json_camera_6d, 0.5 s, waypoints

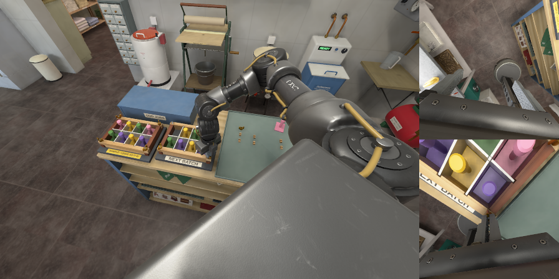R -5 72 765, 0 60 80, 78 -50 37, 4. L -603 201 159, 0 61 80, 81 -47 36, 110. Base. Head -36 53. Camera 1606, 0 -60 -80
{"right": {"position": [-0.005, 0.072, 0.765], "rotation": [-0.624, -0.622, 0.472, 0.781, -0.500, 0.375], "gripper": 0.004}, "left": {"position": [-0.603, 0.201, 0.159], "rotation": [-0.589, -0.643, 0.489, 0.808, -0.469, 0.356], "gripper": 0.110}, "base": [0.000, 0.000, 0.000], "head": [-0.631, 0.921]}

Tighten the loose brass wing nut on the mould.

{"right": {"position": [-0.005, 0.073, 0.765], "rotation": [0.443, -0.715, 0.541, 0.897, 0.354, -0.266], "gripper": 0.000}, "left": {"position": [-0.603, 0.201, 0.158], "rotation": [-0.589, -0.643, 0.489, 0.808, -0.469, 0.357], "gripper": 0.110}, "base": [0.000, 0.000, 0.000], "head": [-0.630, 0.921]}
